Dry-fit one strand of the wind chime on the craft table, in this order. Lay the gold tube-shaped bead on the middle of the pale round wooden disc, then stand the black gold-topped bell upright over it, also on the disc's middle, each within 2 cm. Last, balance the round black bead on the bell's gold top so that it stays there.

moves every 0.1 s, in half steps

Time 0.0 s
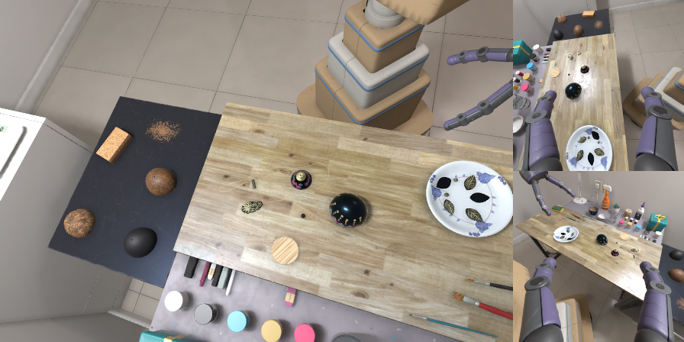C567 R510620403517552416402498479126t500426646i500574647e458600492 L566634333427568512527512596126t500575646i500426647e659608355

R502498504 L502496504
hold
L501498502
hold
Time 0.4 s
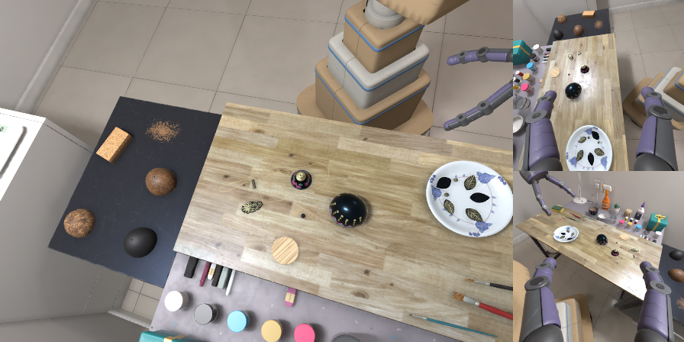C567 R510620403517552416402498478126t500426646i500574647e458600492 L566634333427568512527512596126t500575646i500426647e659608355

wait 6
L499496503
L489492496496502502500
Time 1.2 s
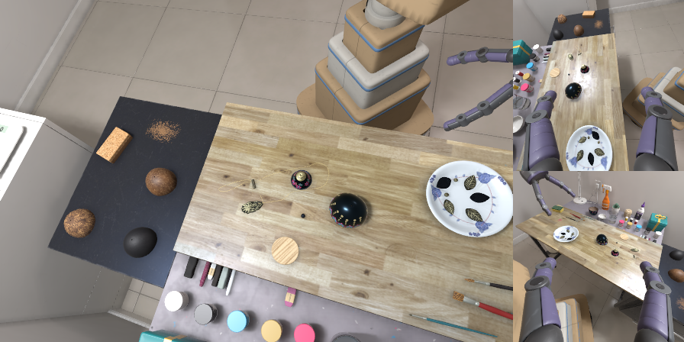C567 R510620403517552416402498478126t500426646i500574647e458600492 L566634333427568512527512596126t500575646i500426647e659608355

L475484483492502506500
L459476470488502512500e482490473
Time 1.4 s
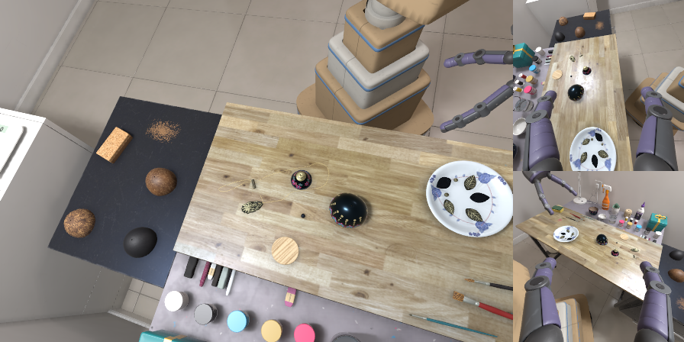C567 R510620403517552416402498478126t500426646i500574647e458600492 L563633331426567511527515595126t500575646i500426647e658608352

L439470461485504515500e478486459
L420462452482504519500e463486444
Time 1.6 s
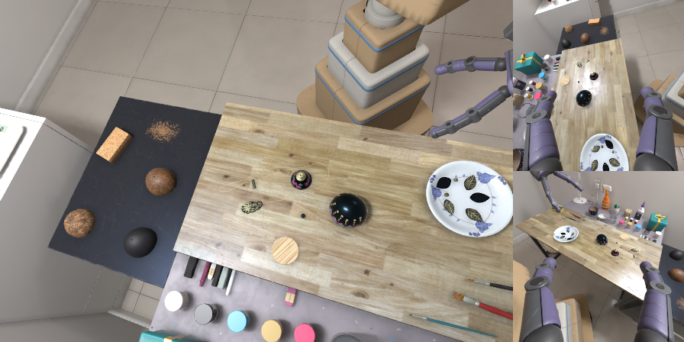C567 R510620403517552416402498479126t500426646i500574647e458600492 L556630327423563509528521594126t500575646i500426647e655606348

L403454444480502524500e453490438
L387450441480500529500e442492433
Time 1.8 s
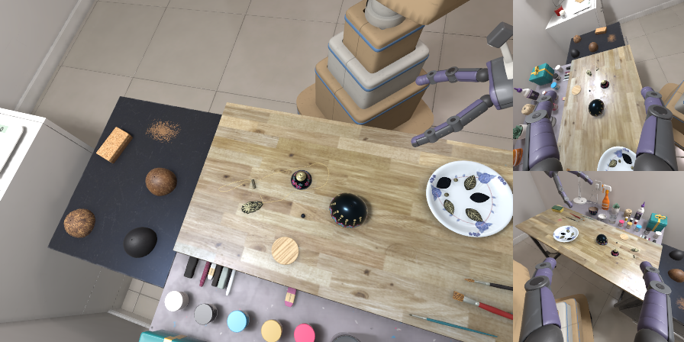C567 R510620403517552416402498479126t500426646i500574647e458601492 L546625320418557506527530591126t500575646i500426647e650604341

L371448439480496533500e430496430
L355446437482492538500e414504428
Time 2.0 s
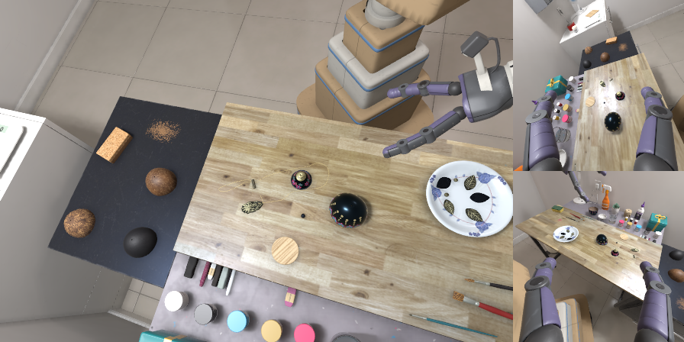C567 R510620403517552416402498479126t500426646i500574647e458600492 L531619313412547502523540589126t500575646i500426647e642604333

L350450437487488541500e406510434
L346458438492482541500
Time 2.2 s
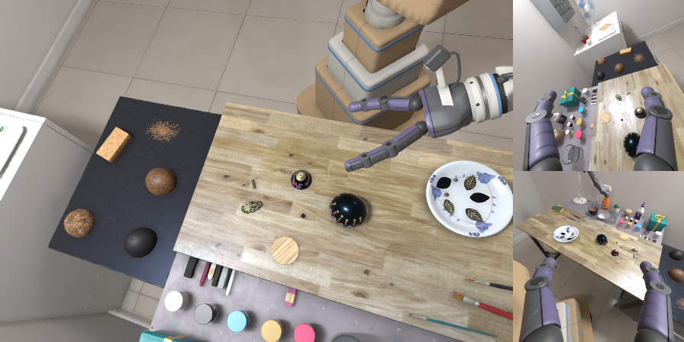C567 R510620403517552416402498479126t500426646i500574647e458600492 L514614306406535497514546588126t500575646i500426647e632605325

L345472441497476538500
L353490444503470536500
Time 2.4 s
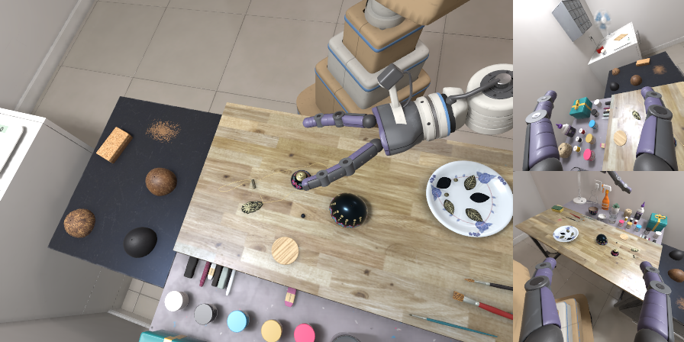C567 R510620403517552416402498479126t500426646i500574647e458600492 L497611298403521489501548588126t500574646i500426647e619608319

L362514449508464534500
L378538455513460529500
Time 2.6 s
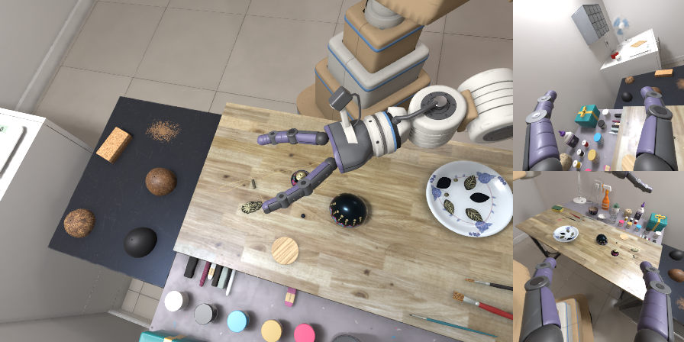C567 R510620403517552416402498479126t500426646i500574647e459600492 L481612292403510477484544588126t500574646i500426647e605613316

L397560464519458522500
L411586476522454516500
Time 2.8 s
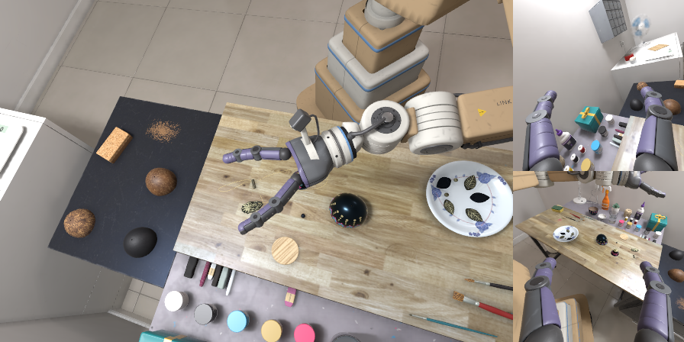C567 R510620403517552416402498479126t500426646i500574647e459600492 L470619287407505464468536588126t500574646i500426647e592620316

L432602490524456509500
L448614505527456506500
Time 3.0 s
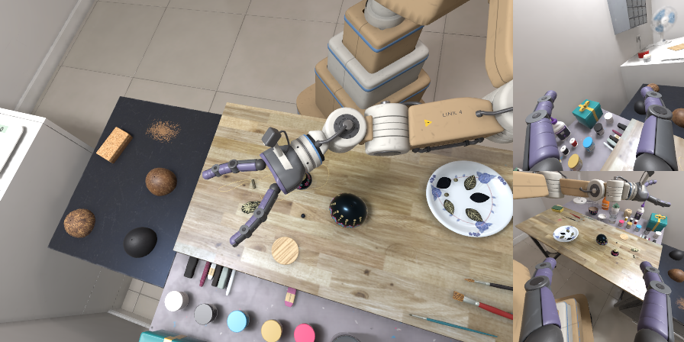C567 R510620403517552416402498479126t500426646i500574647e459600492 L462630285414506450453526584126t500574646i500426647e581628318

L465612520528460503500
L475608533526466500500
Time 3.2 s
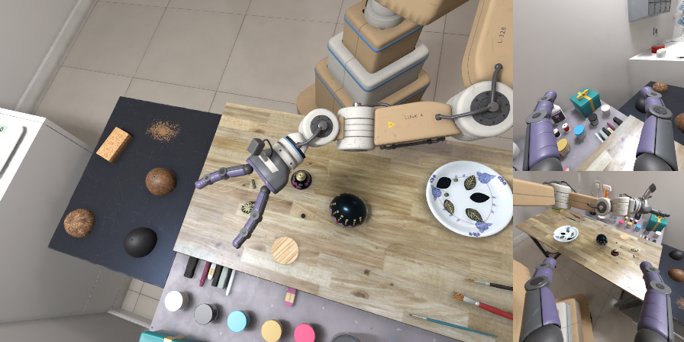C567 R510620403517552416402498479126t500426646i500574647e459600492 L458643286422510439441517579126t500574646i500426647e572635323

L483602540524470500500
L490588542520474500500
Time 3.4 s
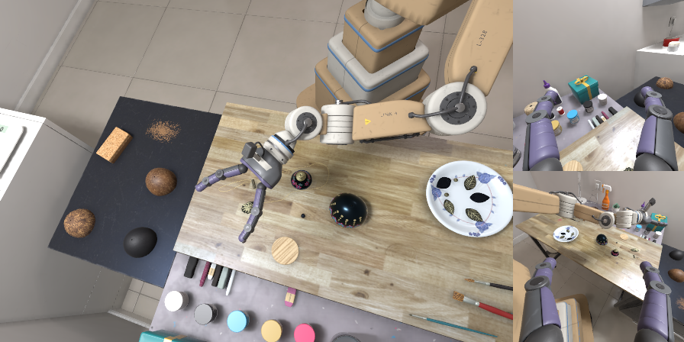C567 R510620403517552416402498479126t500426646i500574647e459600492 L456655290429517432432510573126t500574646i500426647e565641329

L495570539517480499500
L500552535513484501500
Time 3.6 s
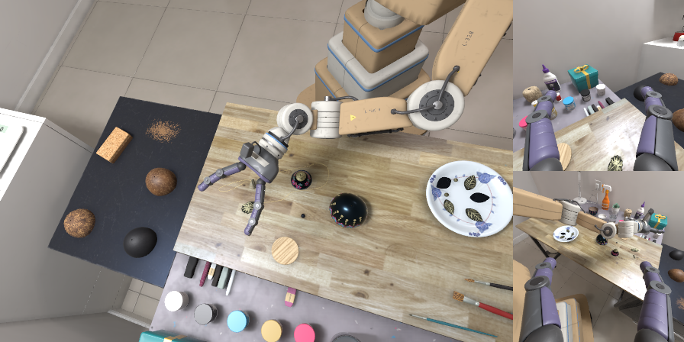C567 R510620403517552416402498479126t500426646i500574647e459600492 L455663294434522428427505568126t500574646i500426647e560645334

L501538528511488500500
L501520517506494499500
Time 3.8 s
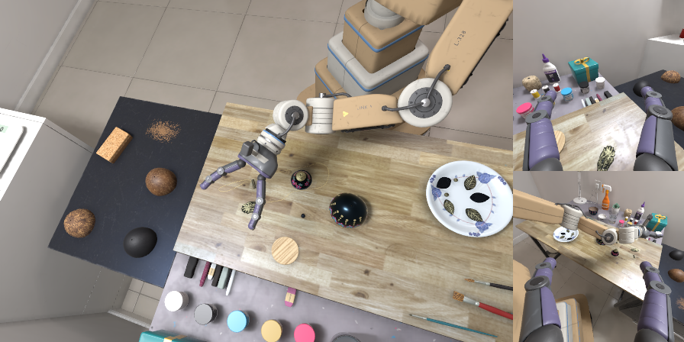C567 R510620403517552416402498478126t500426646i500574647e459600492 L455668297438525426424502565126t500574646i500426647e558647337

L501506508
hold
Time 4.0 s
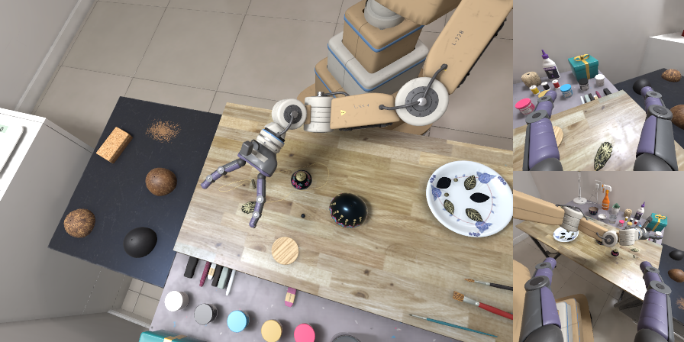C567 R510620403517552416402498478126t500426646i500574647e459600492 L455669298438526425423502564126t500574646i500426647e557648338

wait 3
L502494504
L504490505
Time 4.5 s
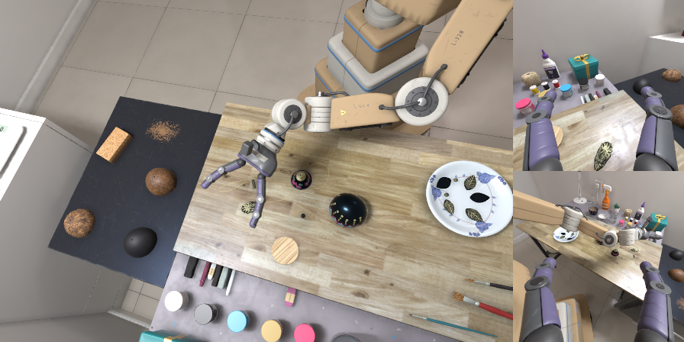C567 R510620403517552416402498478126t500426646i500574647e459600492 L455669298438526425423502564126t500574646i500426647e557648338

hold
hold
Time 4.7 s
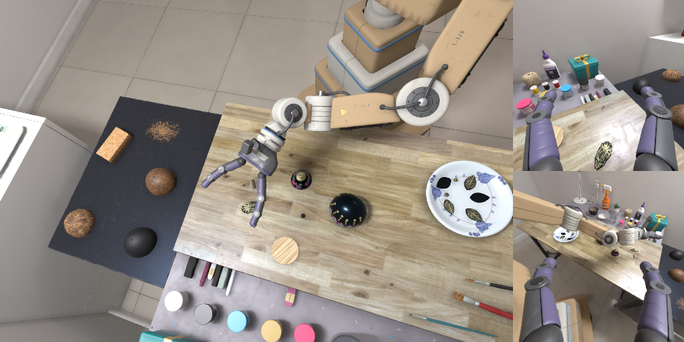C567 R510620403517552416402498478126t500426646i500574647e459600492 L455669298438526425423502564126t500574646i500426647e557648338

hold
L511508515503506497500t500489500i500511500
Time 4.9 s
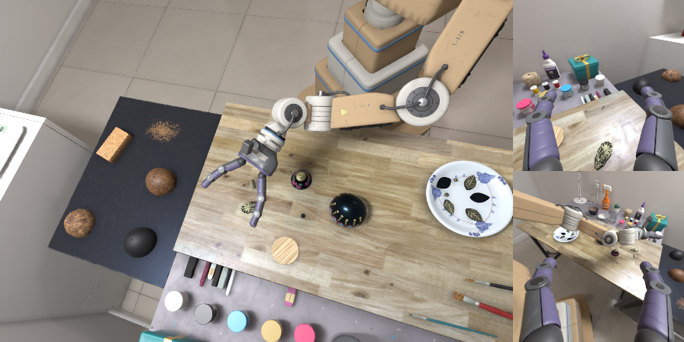C567 R510620403517552416402498478126t500426646i500574647e459600492 L455669298438526426424502565126t500574646i500426647e557648338

L522520530507516490500t500488500i500512500
L529528535509522485500t500489500i500511500
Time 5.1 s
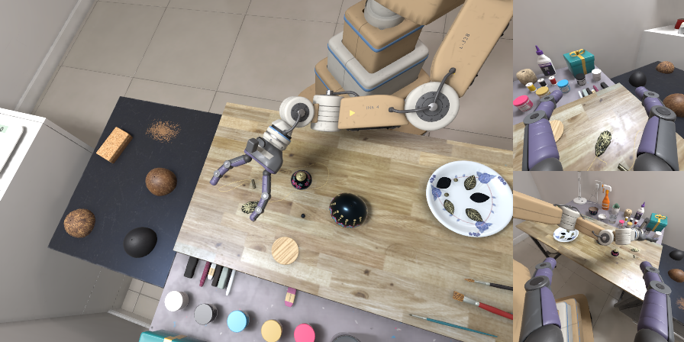C567 R510620403517552416402498478126t500426646i500574647e459600492 L458672302434531431429503570111t500564646i500437647e562649336

L531532537510526483500t500493499i500510499
L530534535512530482500t500494500i500511500
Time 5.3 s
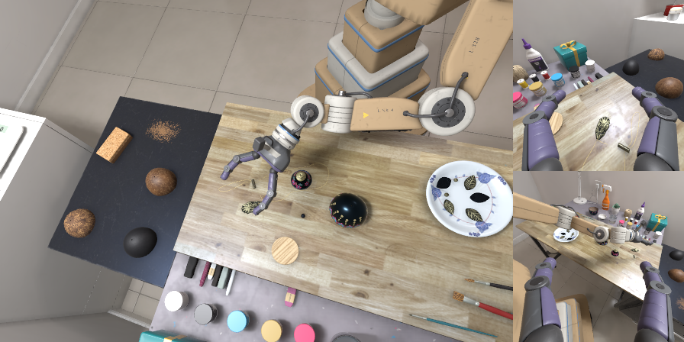C567 R510620403517552416402498478126t500426646i500574647e459600492 L461677306430538440436505577101t500559646i500442647e568651334

L529534531512530482500t500495500i500511500
L526534530512530482500t500494500i500512500
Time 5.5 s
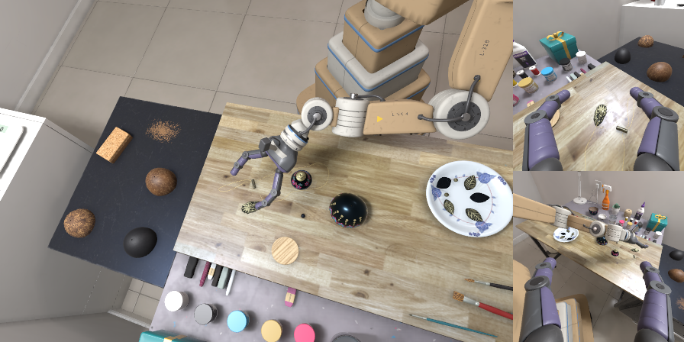C567 R510620403517552416402498478126t500426646i500574647e459600492 L464681310427546450446506584091t500556646i500449647e574653333

L524536529512530482500t500493500i500512496e530516504
L521540528512530482500t500492500i500512491
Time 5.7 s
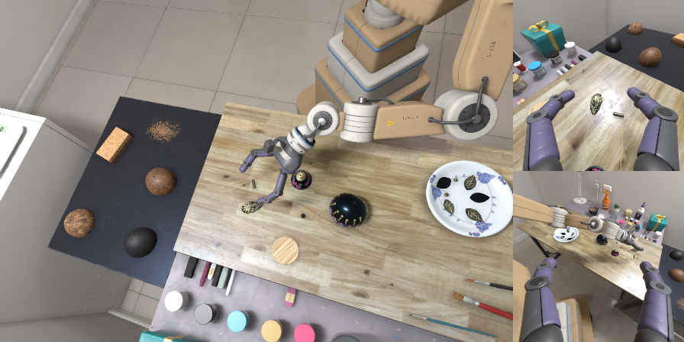C567 R510620403517552416402498478126t500426646i500574647e459600492 L467685313425552460456505590078t500552646i500458645e578654333

L518542527512530482500t500492500i500513485
L517544523512528484500t500492497i500511488
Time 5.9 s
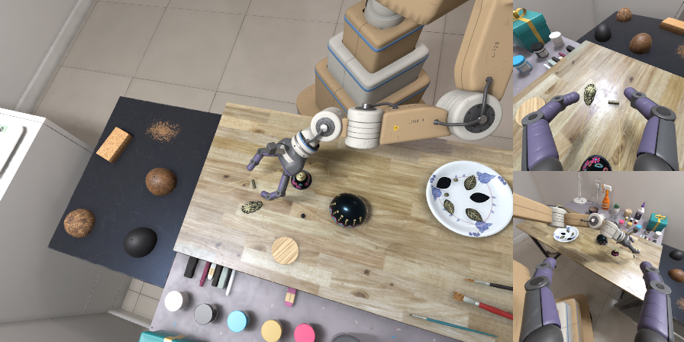C567 R510620403517552416402498478126t500426646i500574647e459600492 L468691316425559471467504594064t500546646i500467635e579655333

L513546520512526484500t500492494i500509493
L506538513510520487500t500492490i500503497
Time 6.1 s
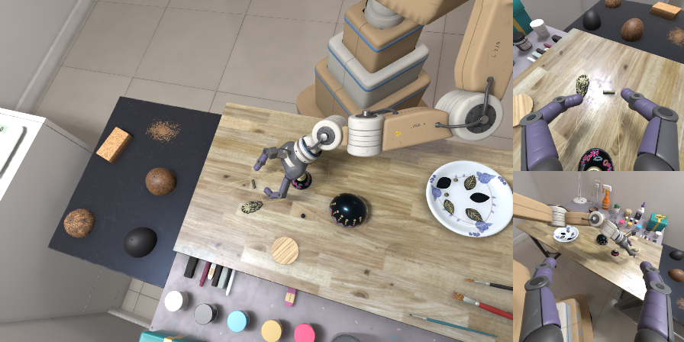C567 R510620403517552416402498478126t500426646i500574647e459600492 L470696318426564480476501597053t500541642i500471631e579654332

L500528509505514491500t500488487i500503499
L498518505502508495500t500489490
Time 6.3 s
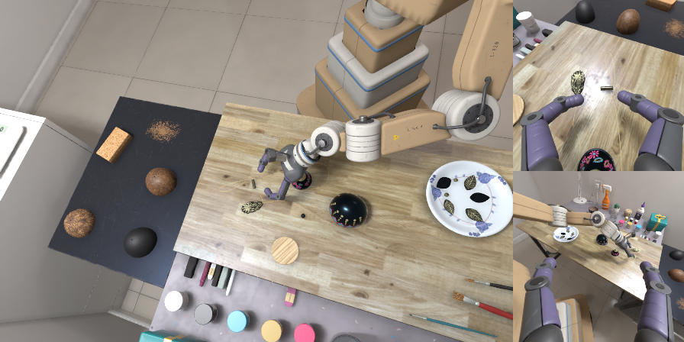C567 R510620403517552416402498478126t500426646i500574647e459600492 L469699318427566485480500598044t500533634i500472631e578654332

L497510503501504497500t500493496i500501500
L497506503t500503505i500504499
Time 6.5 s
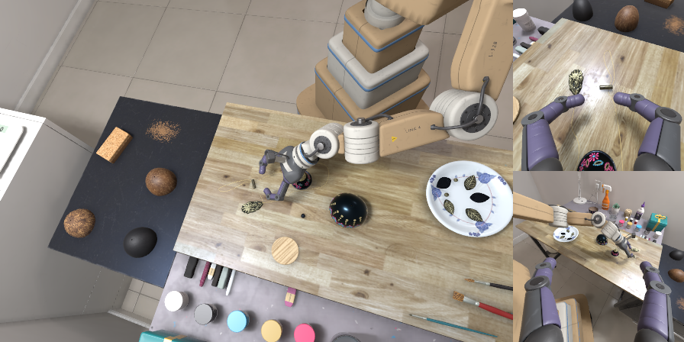C567 R510620403517552416402498478126t500426646i500574647e459600492 L469701318427567486481500598040t500529632i500473631e577654333

L499504503t500506504i500500501
Lt500500497i500499500
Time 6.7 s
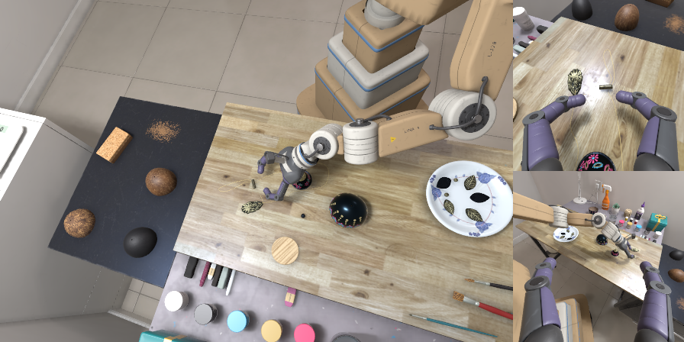C567 R510620403517552416402498478126t500426646i500574647e459600492 L469702318427567486481500598043t500534635i500474631e577654333

Lt500496494
Lt500495496i500499500
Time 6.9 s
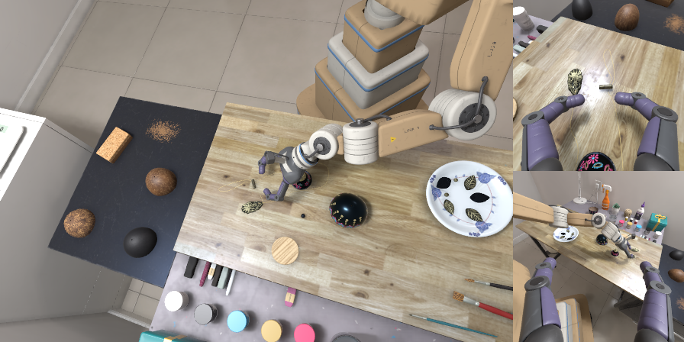C567 R510620403517552416402498478126t500426646i500574647e459600492 L469701318427567486481500598041t500530630i500473631e577654333

hold
L499496503t500498500
L489498505
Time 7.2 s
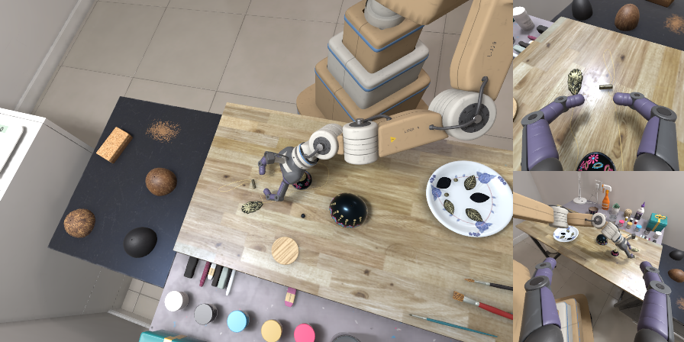C567 R510620403517552416402498478126t500426646i500574647e459600492 L469701318427567486481500598039t500528630i500473631e576654333

L479502507500498500500
L472514510
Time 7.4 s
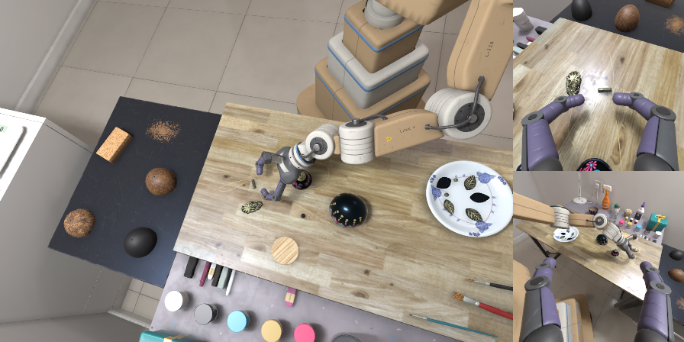C567 R510620403517552416402498478126t500426646i500574647e459600492 L466702319427567485480500598039t500528630i500473631e574654334

L471524513500496500500
L478526510
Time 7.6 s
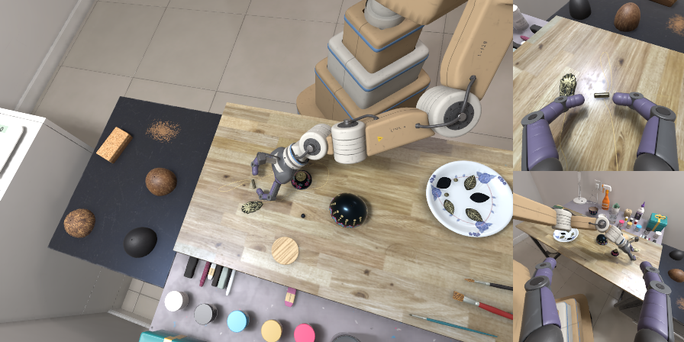C567 R510620403517552416402498479126t500426646i500574647e459600492 L463705320428567485479500598039t500528630i500473631e570655336

L490524507
L497520503
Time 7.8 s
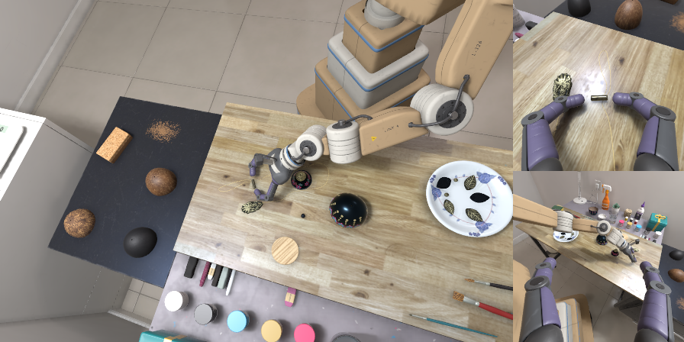C567 R510620403517552416402498479126t500426646i500574647e459600492 L461708320428567484479500598039t500528630i500473631e569656338

L501512502
L503508501
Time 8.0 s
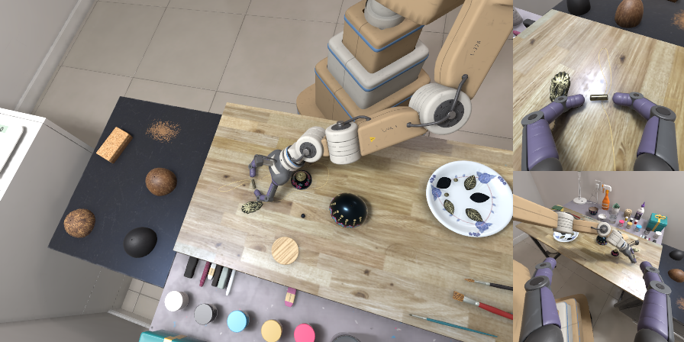C567 R510620403517552416402498478126t500426646i500574647e459600492 L461709320427567484479500598038t500528630i500473630e568656338

L503510503
hold
